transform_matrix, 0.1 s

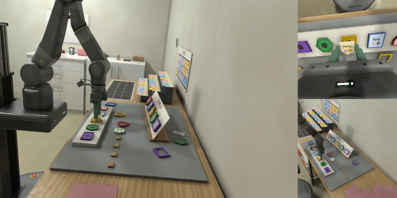R 391 -108 71, 0 0 -100, 1 100 0, 44. Base. Camera 597 -1148 487, 3 96 -29, 99 0 10
matrix: -1.000 0.007 0.004 0.391 0.007 1.000 -0.002 -0.108 -0.004 -0.002 -1.000 0.071; gripper: 0.044
base: 0.000 0.000 0.000

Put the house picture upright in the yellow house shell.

matrix: -1.000 -0.001 -0.001 0.384 -0.001 1.000 0.002 -0.100 0.001 0.002 -1.000 0.066; gripper: 0.040
